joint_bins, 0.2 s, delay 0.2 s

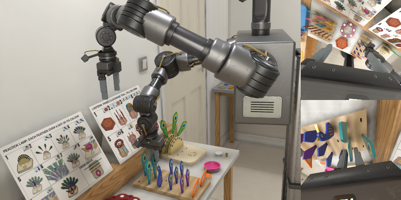R joints 83 -1 -123 78 -66 0 95, 493 -90 864, -4 -17 -98, 97 -25 0, 20. L joints 120 7 -111 73 -84 34 152, 584 113 1245, 0 0 -100, 0 -100 0, 110. Torso joints 855. Base. Camera 100 1225 1571, 27 -92 -29, -96 -27 -6

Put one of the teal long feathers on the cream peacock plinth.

128 128 128 128 128 128 129 0 128 128 128 128 128 128 128 255 128 128 128 128
